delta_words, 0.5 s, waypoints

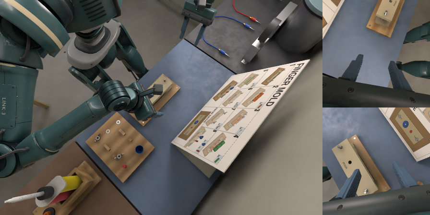R -34 547 207, 42 88 22, 44 1 -90, 70. L 103 522 480, -26 87 -42, -85 0 53, 56. Base. Camera 672, -2 94 34, 100 2 0

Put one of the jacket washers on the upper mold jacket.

R right 8 up 4 near 54 tipnear 1 cw 13 tipleft 1 L right 0 B500500500
